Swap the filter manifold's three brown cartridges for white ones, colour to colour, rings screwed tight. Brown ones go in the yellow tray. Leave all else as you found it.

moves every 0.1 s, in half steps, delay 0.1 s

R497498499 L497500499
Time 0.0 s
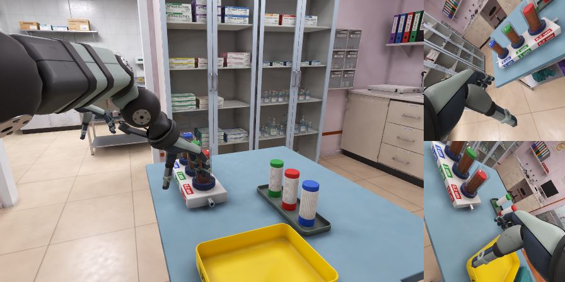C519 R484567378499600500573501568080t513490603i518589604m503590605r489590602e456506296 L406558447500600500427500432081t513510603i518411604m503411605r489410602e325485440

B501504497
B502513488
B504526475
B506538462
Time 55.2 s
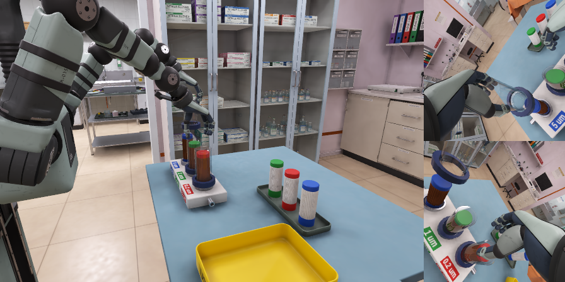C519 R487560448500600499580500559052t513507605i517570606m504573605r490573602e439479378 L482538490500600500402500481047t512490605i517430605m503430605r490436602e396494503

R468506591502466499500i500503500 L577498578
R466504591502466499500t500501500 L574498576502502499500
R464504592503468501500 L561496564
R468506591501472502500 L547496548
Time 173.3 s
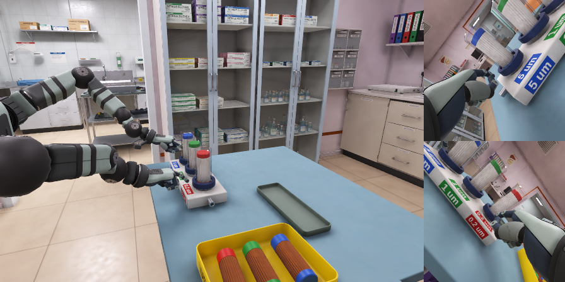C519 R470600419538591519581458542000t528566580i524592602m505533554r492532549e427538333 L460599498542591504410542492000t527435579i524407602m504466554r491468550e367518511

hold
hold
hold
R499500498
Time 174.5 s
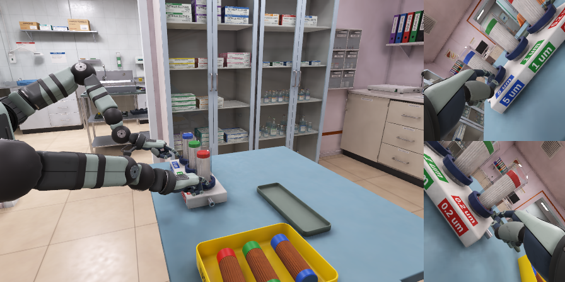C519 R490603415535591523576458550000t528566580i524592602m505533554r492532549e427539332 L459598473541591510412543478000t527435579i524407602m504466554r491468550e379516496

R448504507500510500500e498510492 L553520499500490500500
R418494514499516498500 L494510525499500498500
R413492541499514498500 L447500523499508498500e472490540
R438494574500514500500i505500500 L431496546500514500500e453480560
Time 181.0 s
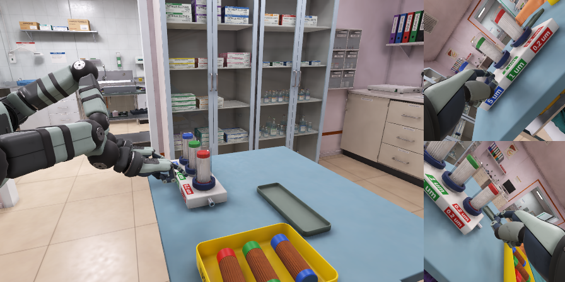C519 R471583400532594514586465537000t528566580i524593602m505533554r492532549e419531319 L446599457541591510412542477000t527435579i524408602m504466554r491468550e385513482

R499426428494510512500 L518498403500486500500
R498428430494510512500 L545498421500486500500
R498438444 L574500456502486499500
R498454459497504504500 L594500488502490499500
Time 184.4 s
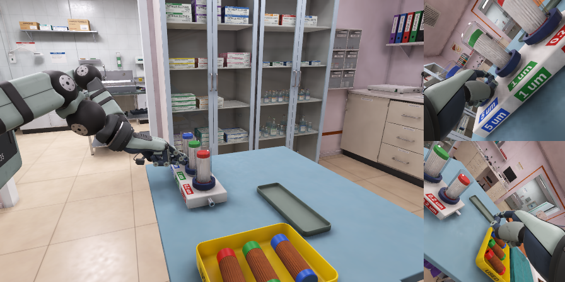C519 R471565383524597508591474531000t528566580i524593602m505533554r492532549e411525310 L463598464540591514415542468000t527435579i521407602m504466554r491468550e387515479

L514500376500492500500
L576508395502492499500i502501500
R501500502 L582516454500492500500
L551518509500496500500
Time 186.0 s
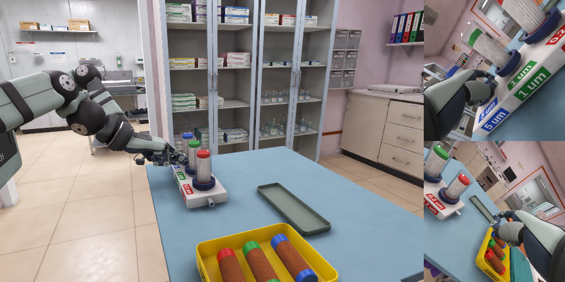C519 R471565383524597508591474531000t528566580i524593602m505533554r492532549e411525310 L463598464540591514415542468000t527435579i522408602m504466554r491468550e387515478

L514498376502492499500
L576508395503492501500i501500500
L582516454500494500500
L551518509499496498500
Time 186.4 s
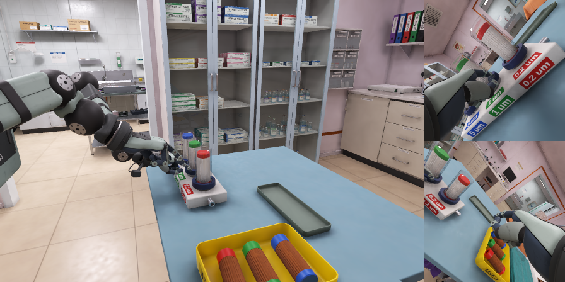C519 R471566382524597509591474531000t528566580i524593602m505533554r492532549e411525310 L473600444538591517417542464000t527435579i524408602m504466554r491468550e393524459

L496512529499500498500
L450502521500504500500
L432496534500504500500e488474550
L440496560500504500500i497500500
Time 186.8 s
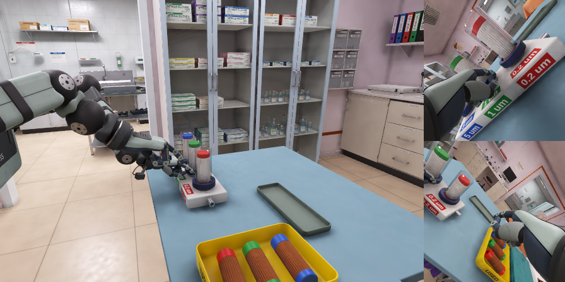C519 R471565382524597508591474531000t528566580i524593602m505533554r492532549e411524310 L467601448539591516416542466000t527435579i529410602m504466554r491468550e392522465

L469498583500504500500i495498500
L503502594500502500500
L536504576498502501500i496494498
L548500550498504501500i497489496
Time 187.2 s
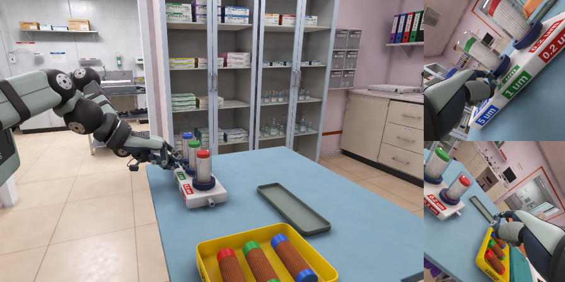C519 R470565383524597508591474532000t528566580i524593602m505533554r492532549e411524311 L466601464540591515415543469000t527435579i522413604m504466554r491468550e389518477

L512488530i499491497
L466476512500498500500
L441478455500494500500i502499500
L452486394500492500500i502502501
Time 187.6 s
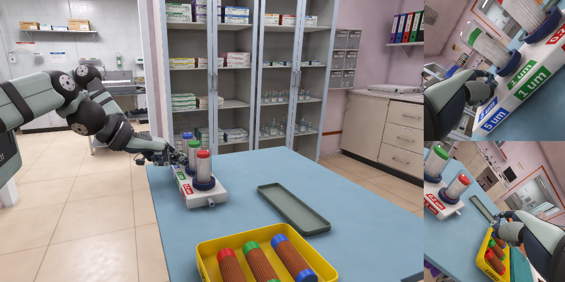C519 R471565383524597508591474531000t528566580i524593602m505533554r492532549e411525310 L463598464540591514415542468000t527435579i522405601m504466554r491468550e387515478

L514498376502492499500i502503501
L575508396502492499500
L582516454500494500500i501501500
L551518509
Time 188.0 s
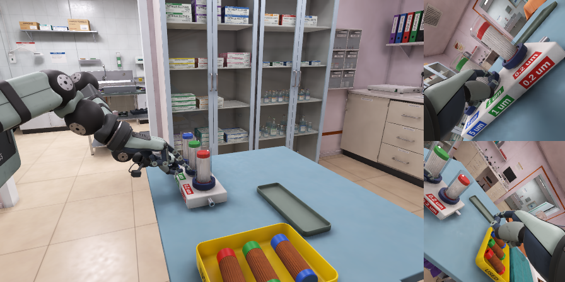C519 R471565382524597509591474531000t528566580i524593602m505533554r492532549e411525310 L473600444538591517417542464000t527435579i524408602m504466554r491468550e393524459

L496512529
L450502521499504498500
L432498534500504500500
L439496558500504500500i494501501
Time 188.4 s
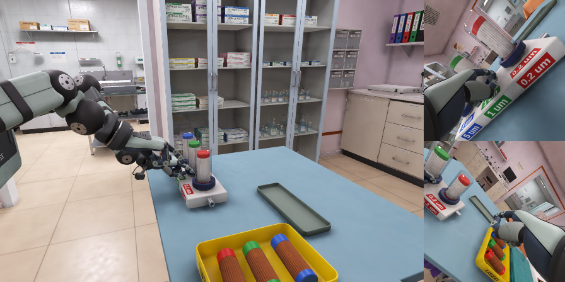C519 R471565382524597508591474531000t528566580i524593602m505533554r492532549e411524310 L467601448539591516416542466000t527435579i530409602m504466554r491468550e392521464

L469500583500502500500e482480570
L503504594500502500500i492497499
L536504576498504501500
L547498548i499492497
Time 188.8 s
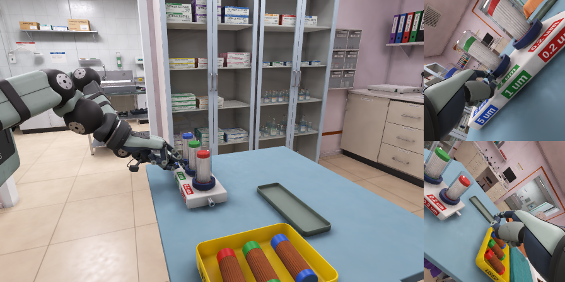C519 R471565384524597508591474532000t528566580i524593602m505533554r492532549e411524311 L466602464540590514415543469000t527435579i521412603m504466554r491468550e389518477

L509486529i500494498
L463478511500498500500i502497499
L441478455500496500500i503500500
L453488396500494500500
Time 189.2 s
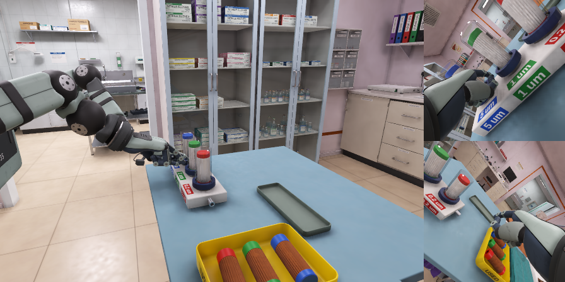C519 R471565383524597508591474531000t528566580i524593602m505533554r492532549e411524310 L463599464540591514415542469000t527435579i523407601m504466554r491468550e387515478

L515498378502492499500
L575508396502490499500
L582516454500492500500
L551518509
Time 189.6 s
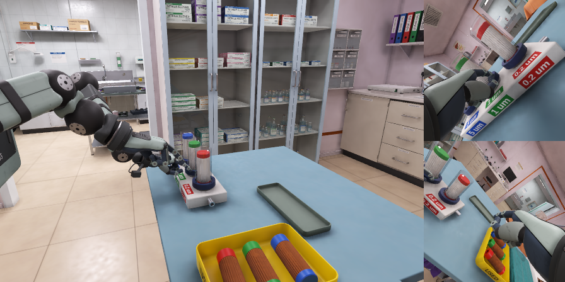C519 R471565382524597509591474531000t528566580i524593602m505533554r492532549e411524310 L473600444538591517417542463000t527435579i524408602m504466554r491468550e393524459

L496510529
L450502521499504498500
L432498534500506500500
L440496560500504500500i494501501
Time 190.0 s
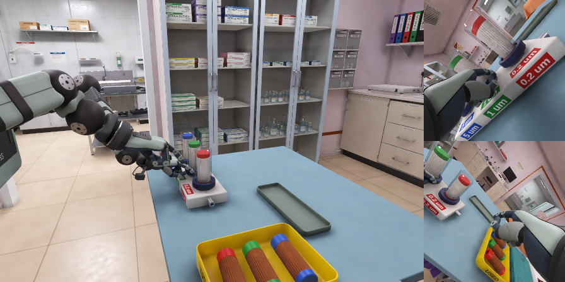C519 R471565382524597508591474531000t528566580i524593602m505533554r492532549e411524310 L467602448539591515416542466000t527435579i530409601m504466554r491468550e392521464

L469500583500502500500i493500501
L503504594500502500500i493498500e483492568
L536504576498504501500i496496499
L547498548498504501500i499492498
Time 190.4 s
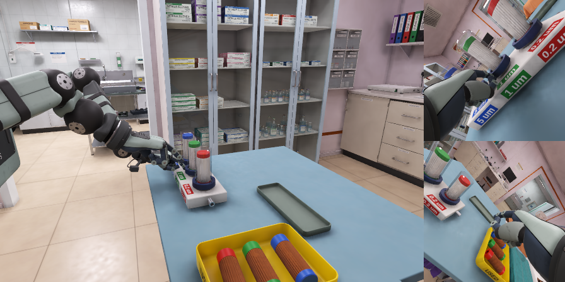C519 R471565383524597508591474532000t528566580i524593602m505533554r492532549e411525311 L466602464540590514415543469000t527435579i521414604m504466554r491468550e389518477

L509486529i500494498
L468478522500498500500i501494498
L465482514500498500500i502497499
L483492506i503500500
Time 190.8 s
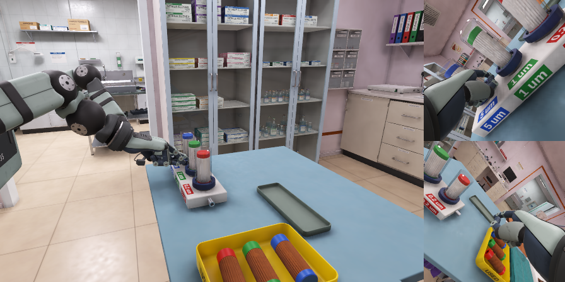C519 R471565382524597508591474531000t528566580i524593602m505533554r492532549e411525310 L465599469540591514415542469000t527435579i522407602m504466554r491468550e386515480

hold
hold
L498498501
hold
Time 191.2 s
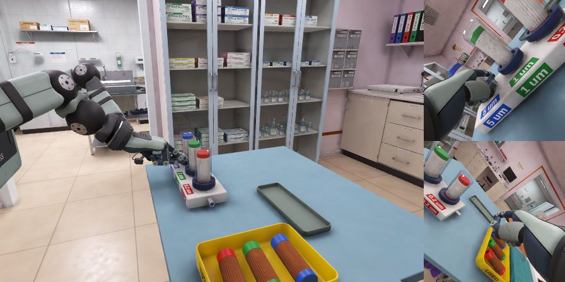C519 R471565383524597508591474531000t528566580i524593602m505533554r492532549e411525310 L465599469540591514415542469000t527435579i524408602m504466554r491468550e386515480

hold
hold
L476492440500496500500
L467488383500494500500
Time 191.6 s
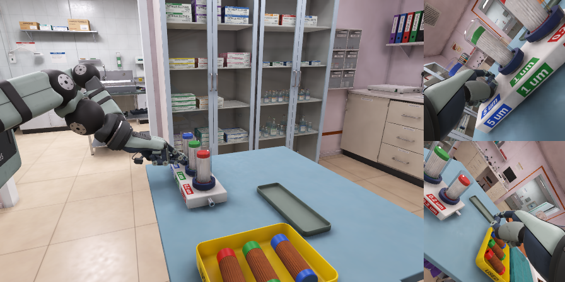C519 R471565383524597508591474532000t528566580i524593602m505533554r492532549e411525310 L463599465539591514415542468000t527435579i524408602m504466554r491468550e387514478

L513492368502492499500
L572502395502492499500
L581516455500494500500
L552520511500496500500
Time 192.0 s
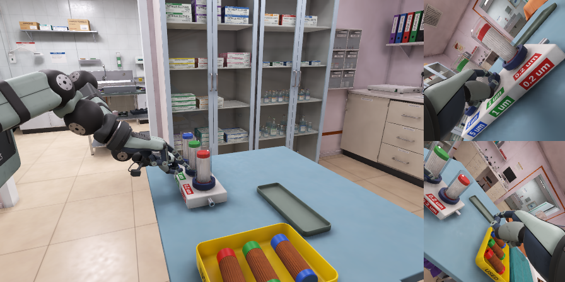C519 R471565382524597509591474531000t528566580i524593602m505533554r492532549e411525310 L472599444538591517417542464000t527435579i524408602m504466554r491468550e393523459

L499512529499500498500
L452502521499504498500
L431496533500506500500
L437496559500504500500i496501501
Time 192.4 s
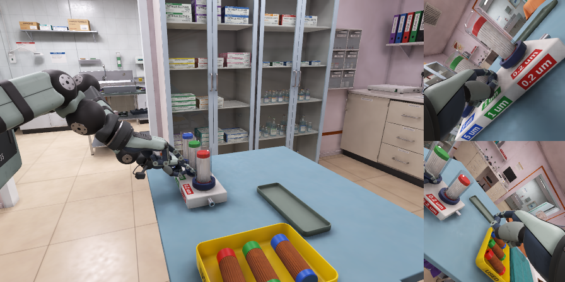C519 R471565382524597508591474531000t528566580i524593602m505533554r492532549e411524310 L467601448539591515416542467000t527435579i530408602m504466554r491468550e392520464

L469498583500504500500
L504504593500502500500i494497499e483490568
L538508579499502503500i495495499e491506551
L553510555500502504500i496491497
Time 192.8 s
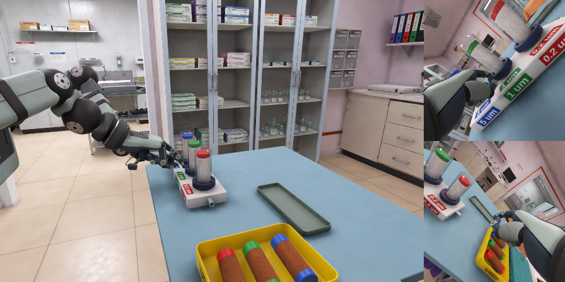C519 R470565383525597508591474532000t528566580i524593602m505533554r492532549e411524311 L465600464541590514415544469000t527435579i522412603m504466554r491468550e388517476

L516494530i499494498
L465478510500498500500i499495498
L437474452499494498500i502499500
L448484396500494500500i503501500
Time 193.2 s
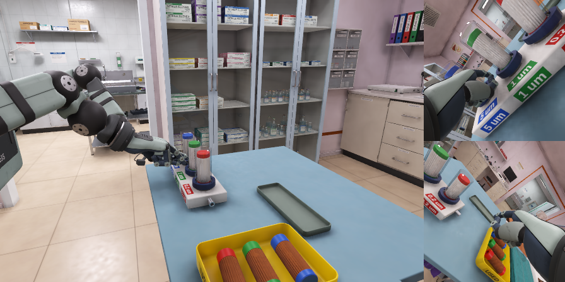C519 R471565383524597508591474531000t528566580i524593602m505533554r492532549e411525310 L463598464540590515415543469000t527435579i521405601m504466554r491468550e387514477

L514498376500492500500i503502501
L577508397500490500500
L582518454
L551518509500498500500
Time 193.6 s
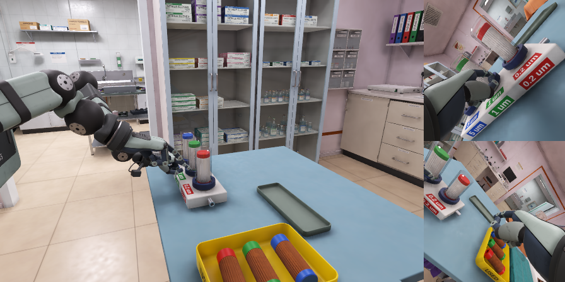C519 R471566382524597509591474531000t528566580i524593602m505533554r492532549e411525310 L473600444538591517417542464000t527435579i524407602m504466554r491468550e393523458

L496510529
L450502521499504498500
L433498532500504500500
L440496555500504500500i497501500
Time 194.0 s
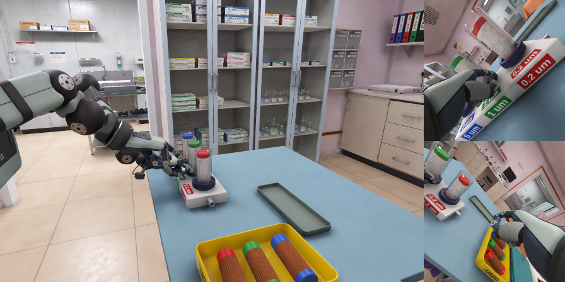C519 R471565382524597508591474531000t528566580i524593602m505533554r492532549e411524310 L467601448539591515416542466000t527435579i529408602m504466554r491468550e392521463

L465498576500504500500
L487500579i494498499
L481494549i491495499
L479488501i489494499
